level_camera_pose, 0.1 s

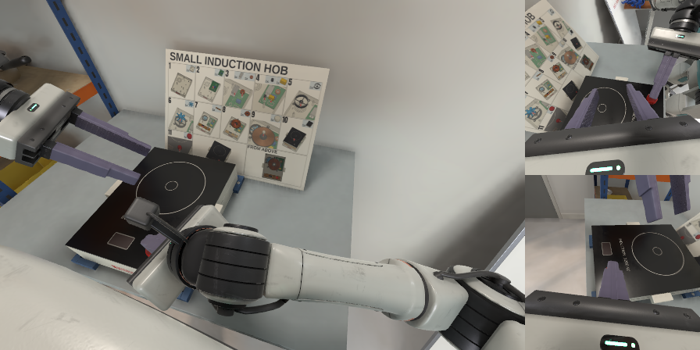R -197 389 188, -66 64 39, 51 1 86, 0. L -228 300 302, 76 64 4, 5 0 -100, 62. Base. Head 22 48. Camera 497, 0 74 67, 100 0 0
R451597297434564539551501586000 L443575326576564504505500400062 B500500500 E500500

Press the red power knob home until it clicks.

R451599297434564539551500586000
